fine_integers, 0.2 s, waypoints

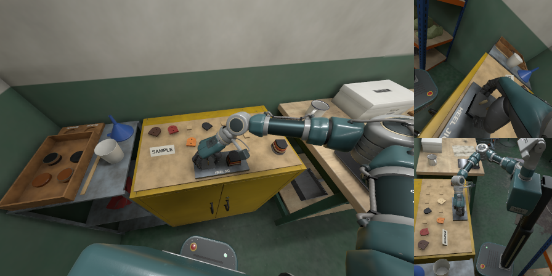R 402 65 48, -1 0 -100, -40 92 1, 51, tips 15 15 124, 24 81 125, 6 81 125, -10 43 56, -22 42 51. Base. Head 12 51. Camera 129 13 557, 62 13 -78, 20 -98 0
40205,6524,4843,6346,-30669,-88,5136,1504,1466,12432,2365,8093,12530,637,8110,12510,-1046,4258,5568,-2191,4151,5059,0,0,0,2036,8869

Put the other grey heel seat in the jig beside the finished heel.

40227,6469,4091,6343,-30674,-99,3695,1582,3672,11983,2261,7025,12431,613,6819,12260,-975,4212,5598,-2151,4148,5061,0,0,0,2036,8869
